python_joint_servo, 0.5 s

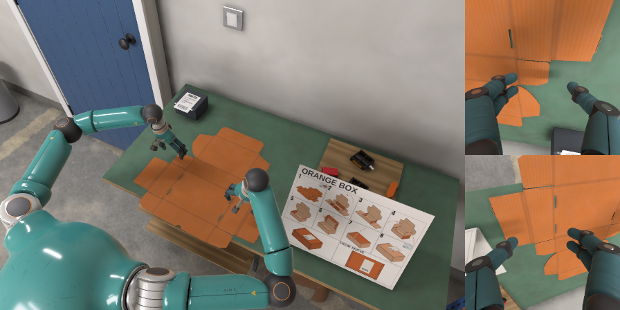R joints 70 84 -13 111 -81 97 142, 495 -303 121, 14 23 -96, 10 96 25, 79, tips 0 -49 145, 12 47 147, -12 47 147. L joints 117 49 -70 82 -91 84 146, 621 68 67, 14 -13 -98, 6 99 -12, 79, tips 0 49 146, 12 -47 147, -12 -47 147. Torso joints 314. Base. Camera -62 -530 1161, 56 27 -79, 44 -90 1
right.servo_j([1.229, 1.473, -0.229, 1.933, -1.421, 1.701, 2.470])
right.gripper.move(0.079)
right.move_thumb(0.000, -0.049, 0.145)
right.move_index(0.012, 0.047, 0.147)
right.move_middle(-0.012, 0.047, 0.147)
left.servo_j([2.042, 0.863, -1.219, 1.425, -1.590, 1.474, 2.540])
left.gripper.move(0.079)
left.move_thumb(0.000, 0.049, 0.146)
left.move_index(0.012, -0.047, 0.147)
left.move_middle(-0.012, -0.047, 0.147)
torso.move(0.314)
base.move(0.000, 0.000, 0.000)

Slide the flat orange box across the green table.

right.servo_j([1.516, 1.424, -0.551, 1.896, -1.489, 1.637, 2.494])
right.gripper.move(0.080)
right.move_index(0.012, 0.048, 0.147)
right.move_middle(-0.012, 0.048, 0.147)
left.servo_j([2.046, 0.864, -1.217, 1.426, -1.588, 1.478, 2.541])
left.gripper.move(0.080)
left.move_index(0.012, -0.048, 0.147)
left.move_middle(-0.012, -0.048, 0.147)
torso.move(0.312)
